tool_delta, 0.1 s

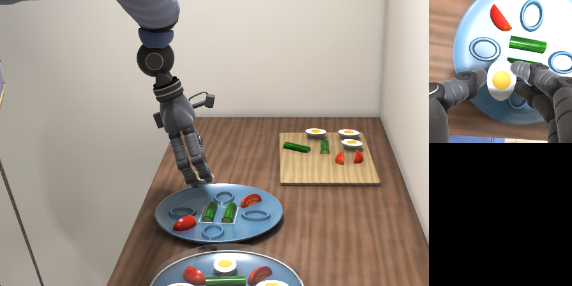R -50 592 1354, 31 95 -5, -6 -3 -100, 32, tips 0 -29 176, 15 23 178, -15 29 178. Base. Camera 1529, -1 36 93, 100 3 0

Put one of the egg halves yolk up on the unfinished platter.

R465529505491501509485t500503499i500499500m500496499 B500500500
